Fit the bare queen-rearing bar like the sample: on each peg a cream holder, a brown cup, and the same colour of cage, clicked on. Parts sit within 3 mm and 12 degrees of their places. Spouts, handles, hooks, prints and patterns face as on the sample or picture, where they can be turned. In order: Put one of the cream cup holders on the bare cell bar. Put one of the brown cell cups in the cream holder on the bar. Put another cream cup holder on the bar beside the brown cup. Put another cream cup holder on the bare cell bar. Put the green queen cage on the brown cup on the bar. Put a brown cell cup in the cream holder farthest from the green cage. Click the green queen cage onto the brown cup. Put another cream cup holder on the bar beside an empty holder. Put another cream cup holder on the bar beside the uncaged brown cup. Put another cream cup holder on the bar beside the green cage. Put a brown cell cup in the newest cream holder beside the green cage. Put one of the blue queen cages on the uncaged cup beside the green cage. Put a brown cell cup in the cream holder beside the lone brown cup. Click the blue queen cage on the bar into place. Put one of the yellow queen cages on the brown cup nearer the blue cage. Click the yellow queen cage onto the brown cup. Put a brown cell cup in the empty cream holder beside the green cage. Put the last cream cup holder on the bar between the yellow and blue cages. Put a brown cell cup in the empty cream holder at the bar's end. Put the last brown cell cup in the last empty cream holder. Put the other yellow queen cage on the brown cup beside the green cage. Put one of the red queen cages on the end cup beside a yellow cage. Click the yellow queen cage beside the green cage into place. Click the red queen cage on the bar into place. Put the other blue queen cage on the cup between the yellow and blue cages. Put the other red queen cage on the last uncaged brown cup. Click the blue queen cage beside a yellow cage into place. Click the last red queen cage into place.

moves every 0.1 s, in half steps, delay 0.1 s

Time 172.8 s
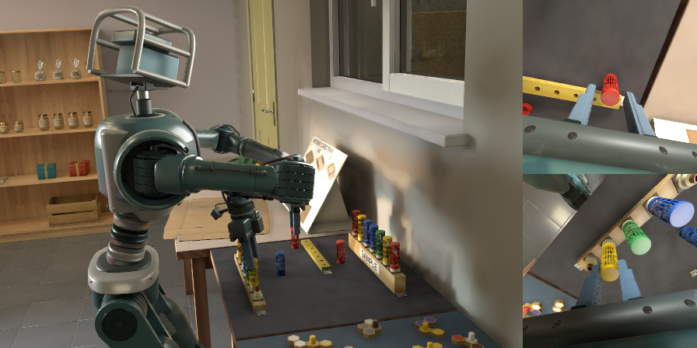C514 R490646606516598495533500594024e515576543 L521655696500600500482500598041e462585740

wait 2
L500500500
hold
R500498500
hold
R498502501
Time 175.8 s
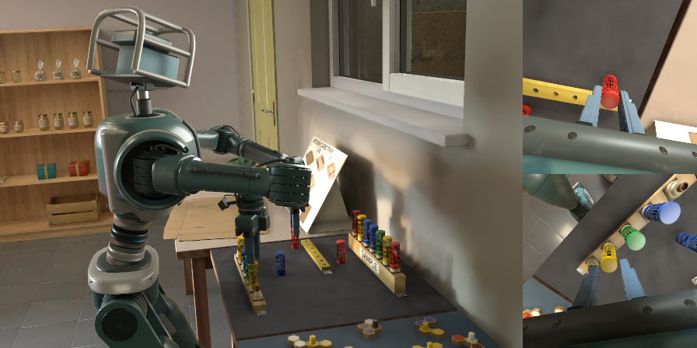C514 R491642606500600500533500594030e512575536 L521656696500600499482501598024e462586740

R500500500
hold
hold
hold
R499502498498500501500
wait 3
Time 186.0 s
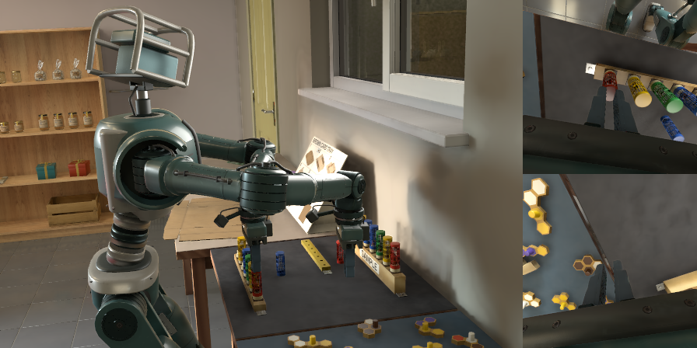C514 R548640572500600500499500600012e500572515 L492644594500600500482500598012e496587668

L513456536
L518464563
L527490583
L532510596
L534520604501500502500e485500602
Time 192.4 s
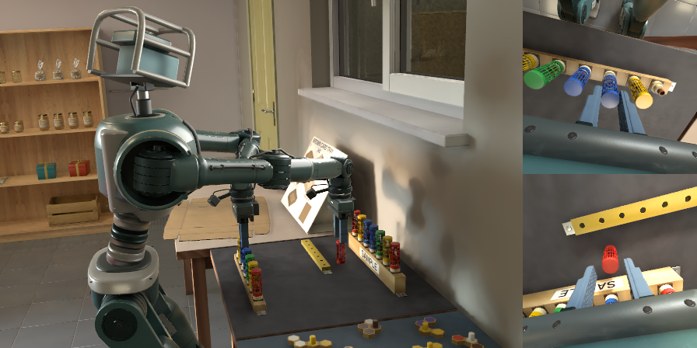C514 R553650661500600500481500598041e505584604 L483645644500600500482500598024e484587718

R500512500 L500506500
R500510500 L500508500
R500510500 L500510500
R500512500 L500512500
R500498500 L500500500
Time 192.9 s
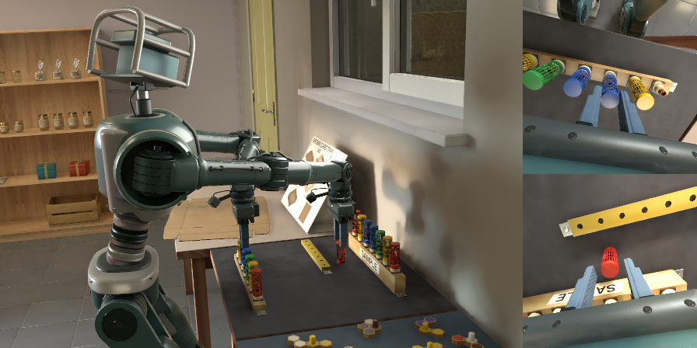C514 R553653661500600500481500598041e503585606 L483646643500600500482500598024e484587718

hold
R502494499
hold
hold
hold
R500510500
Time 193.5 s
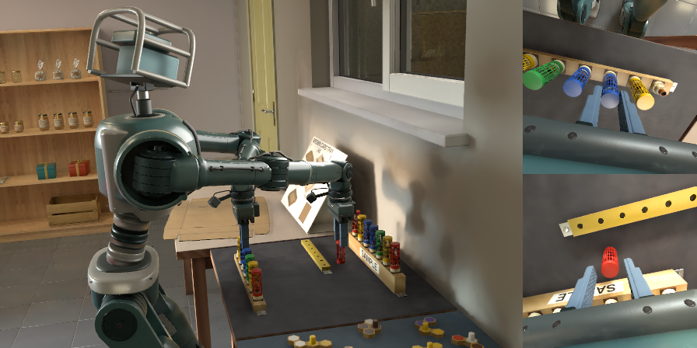C514 R553653661500600500482500598041e503585606 L483646643500600500482500598024e484587718

R500518500
R500514500 L498500501
hold
R500500500
L500500500500500500500
hold
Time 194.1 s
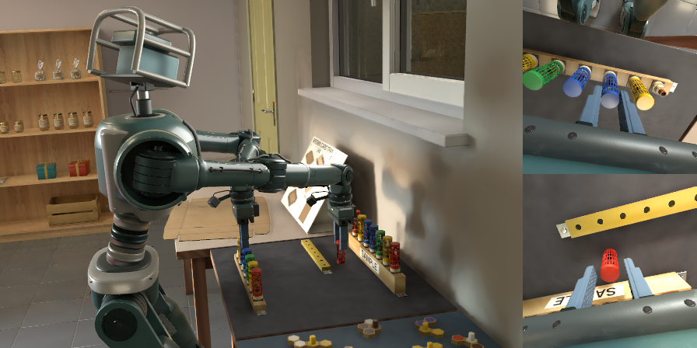C514 R553655661500600500482500598041e502586607 L483646643500600500482500598024e484587718

hold
L500498500
L500500500
L500504500
L500508500
L500510500
L500514500
L500500500500500500500
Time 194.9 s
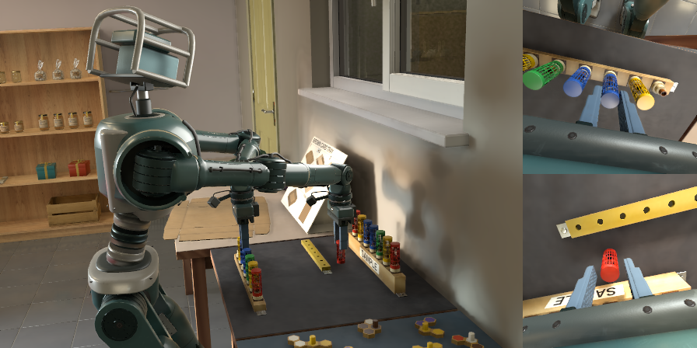C514 R553655661500600500482500598041e502586607 L483646643501600500482500598024e484587718

hold
hold
hold
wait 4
L498498501
L498500501
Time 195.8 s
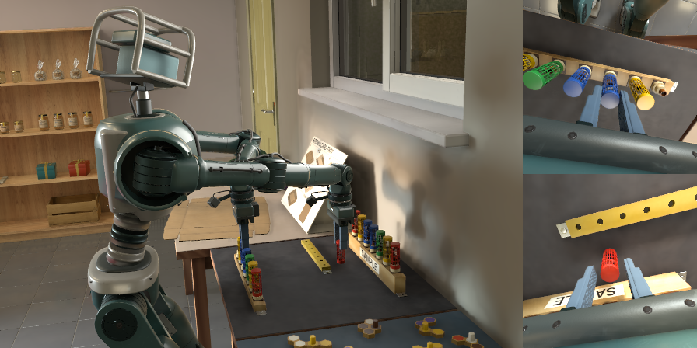C514 R553655661500600500482500598041e502586607 L483646643501600500482500598024e484587718

L500504500
L500508500
L500510500
L500512500
L500500500
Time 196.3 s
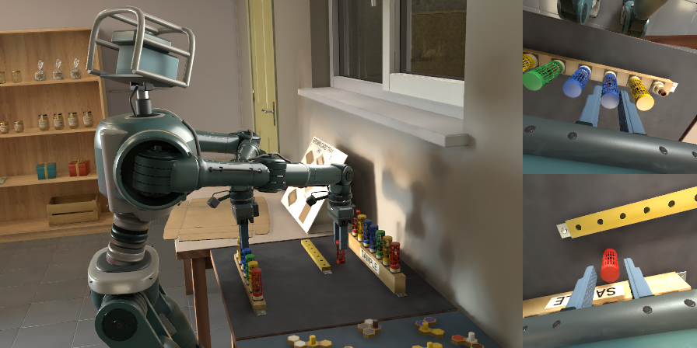C514 R553655661500600500482500598041e502586607 L483646644501600500482500598024e484587718

hold
hold
hold
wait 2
L500496500
L500494500
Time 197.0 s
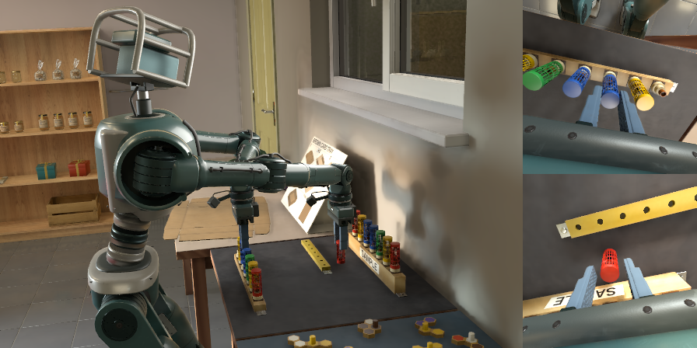C514 R553655661500600500482500598041e502586607 L483646644501600500482500598024e484587718

L500492500
L500492500
hold
hold
hold
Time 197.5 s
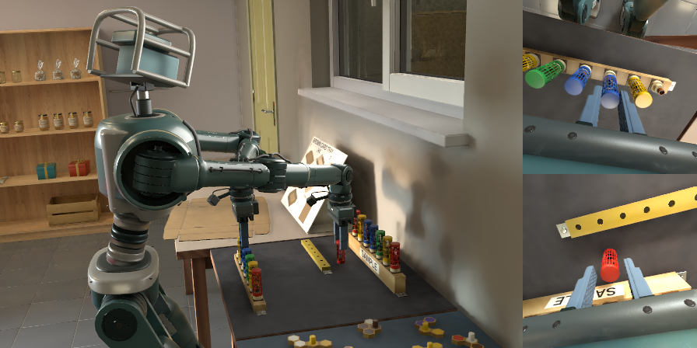C514 R553655661500600500482500598041e502586607 L483645644501600500482500598024e484587719

hold
L500502500
L500506500
L500508500
L500506500
L500506500
L500508500
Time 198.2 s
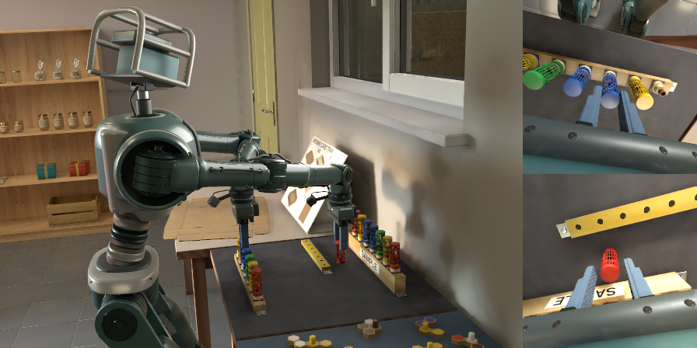C514 R553655661500600500482500598041e502586607 L483646644501600500482500598024e484587718

L500508500
L500508500
L500508500
L500506500
L500504500
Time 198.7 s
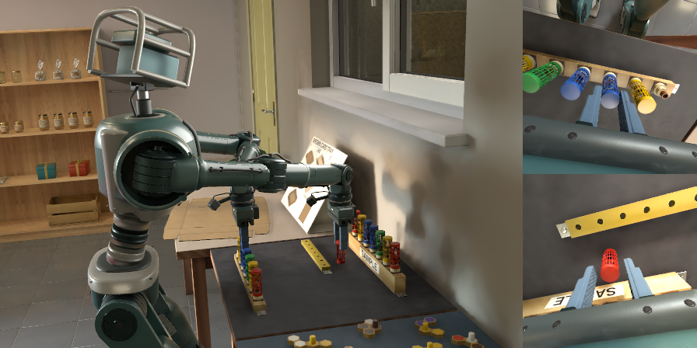C514 R553655661500600500482500598041e502586607 L483648644500600500482500598024e483588718

hold
hold
R500500500500500500480 L500502500500500500510
L500502500500500500506
hold
hold
